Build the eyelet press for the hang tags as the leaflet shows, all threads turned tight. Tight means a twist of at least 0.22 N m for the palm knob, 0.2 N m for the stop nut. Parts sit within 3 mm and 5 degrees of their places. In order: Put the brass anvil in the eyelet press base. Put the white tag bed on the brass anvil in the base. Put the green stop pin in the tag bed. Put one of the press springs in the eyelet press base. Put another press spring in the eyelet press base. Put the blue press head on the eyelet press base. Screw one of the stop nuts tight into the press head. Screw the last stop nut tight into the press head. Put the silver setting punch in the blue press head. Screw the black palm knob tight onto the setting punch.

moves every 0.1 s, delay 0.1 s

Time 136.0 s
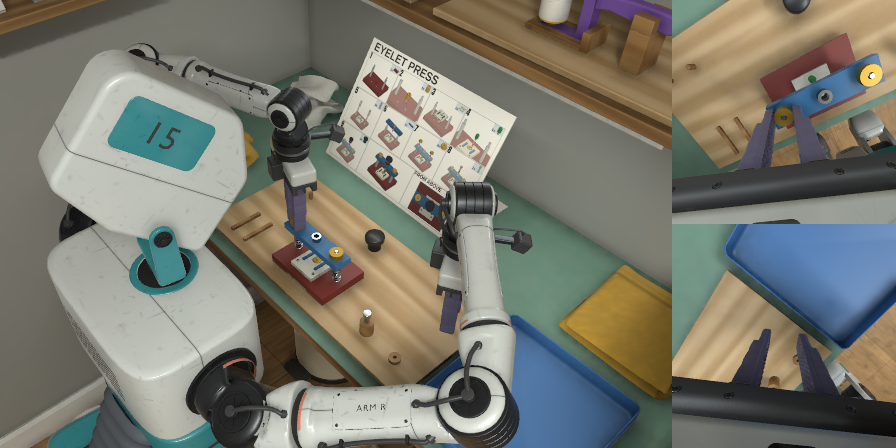C544 R547731429500600500467500406038e541681356 L479734493500600500527500404026e411666524

L501500500500552500500
L501500499500553500500e504511505
L501500499500553500500
L501500499500553500500
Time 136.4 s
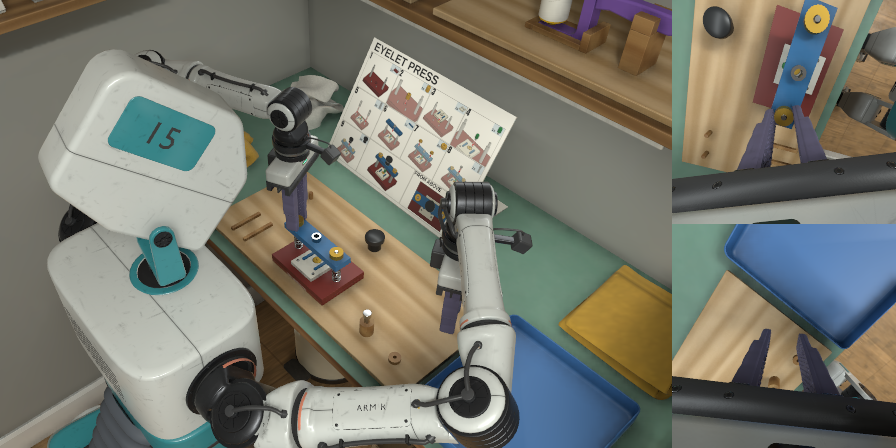C544 R547732429500600500467500406038e541681356 L479734493500600500451500413026e412671527

L501500499500552500500e504510504
L501500499500552500500
L500500499500553500500
L500500499500553500500e504509503
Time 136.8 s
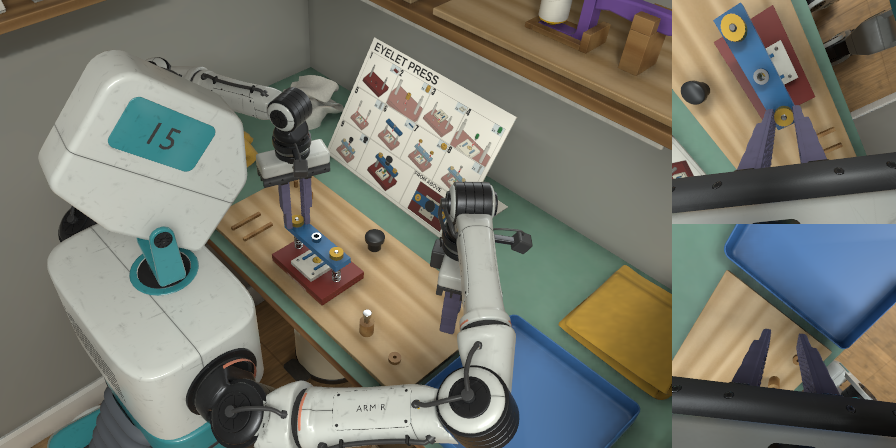C544 R547731429500600500467500406038e541681356 L479734493500600500404500473026e414676529

L500500499500553500500
L500500499500553500500
L500500499500553500500e504509502
L500500499500553500500
